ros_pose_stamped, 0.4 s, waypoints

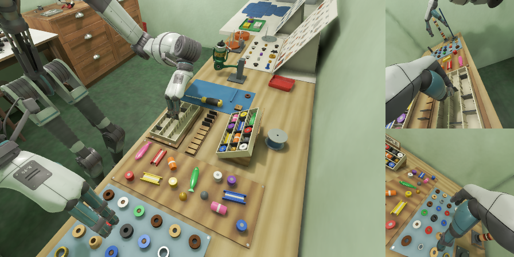R 583 -333 171, 0 0 -100, 100 0 0, 119, tips 21 -14 152, 30 130 154, 6 130 155. L 533 114 57, 0 -16 -99, -26 95 -15, 0, tips 21 -49 153, 25 -66 155, 9 -55 79. Base. Camera 876 -366 582, -33 60 -73, 89 45 -3
right_pose: {position: {x: 0.5833, y: -0.3325, z: 0.1713}, orientation: {x: -0.708, y: -0.707, z: -0.001, w: 0.001}}
right_gripper: {position: 0.1190}
right_thumb: {thumb_x: 0.0213, thumb_y: -0.0136, thumb_z: 0.1519}
right_index: {index_x: 0.0299, index_y: 0.1296, index_z: 0.1536}
right_middle: {middle_x: 0.0058, middle_y: 0.1303, middle_z: 0.1545}
left_pose: {position: {x: 0.5331, y: 0.1138, z: 0.0572}, orientation: {x: 0.129, y: -0.989, z: 0.078, w: 0.009}}
left_gripper: {position: 0.0000}
left_thumb: {thumb_x: 0.0213, thumb_y: -0.0490, thumb_z: 0.1528}
left_index: {index_x: 0.0248, index_y: -0.0660, index_z: 0.1548}
left_middle: {middle_x: 0.0090, middle_y: -0.0552, middle_z: 0.0788}
base: {forward: 0.0000, left: 0.0000, turn_left: 0.000}

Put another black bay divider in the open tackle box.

right_pose: {position: {x: 0.5834, y: -0.3326, z: 0.1712}, orientation: {x: -0.708, y: -0.707, z: -0.001, w: 0.001}}
right_thumb: {thumb_x: 0.0212, thumb_y: -0.0135, thumb_z: 0.1519}
right_index: {index_x: 0.0300, index_y: 0.1295, index_z: 0.1536}
right_middle: {middle_x: 0.0057, middle_y: 0.1302, middle_z: 0.1545}
left_pose: {position: {x: 0.5322, y: 0.1132, z: 0.0503}, orientation: {x: 0.128, y: -0.989, z: 0.078, w: 0.009}}
left_thumb: {thumb_x: 0.0234, thumb_y: -0.0663, thumb_z: 0.1468}
left_index: {index_x: 0.0278, index_y: -0.0491, index_z: 0.1480}
left_middle: {middle_x: 0.0090, middle_y: -0.0553, middle_z: 0.0788}
base: {forward: 0.0001, left: 0.0000, turn_left: 0.000}
